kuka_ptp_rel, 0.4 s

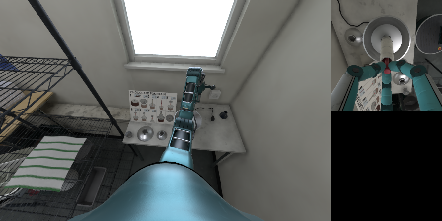R joints 16 51 77 -16 -91 -161, 629 -187 362, 0 0 -100, -76 65 0, 6, tips 0 -11 151, 11 6 151, -9 5 152. Torso joints 750. Base. Head 0 51. Camera 106 0 899, 63 0 -78, 0 -100 0

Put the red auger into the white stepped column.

PTP_REL {A1 -2.69, A2 3.53, A3 -8.10, A4 -15.73, A5 -5.73, A6 23.43}
GRIP(10.6)
